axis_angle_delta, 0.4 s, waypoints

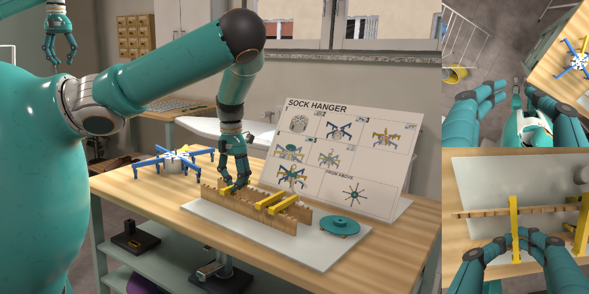R 250 -494 69, -3 -6 -100, -57 -82 6, 4, tips 0 -12 145, 12 10 146, -12 10 147. L 491 128 387, 0 0 -100, 0 -100 0, 30, tips 0 24 146, 12 -23 147, -12 -23 147. Base. Camera -675 -609 453, 95 15 -28, 16 -99 0

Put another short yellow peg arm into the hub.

right position: 0.0 0.0 0.2; gripper: 0.0; thumb: 0.0 2.3 -1.3; index: 0.0 -1.9 -1.0; middle: 0.0 -2.0 -1.0
left position: 0.0 0.0 0.0; gripper: 2.9; thumb: 0.0 0.0 0.0; index: 0.0 0.0 0.0; middle: 0.0 0.0 0.0
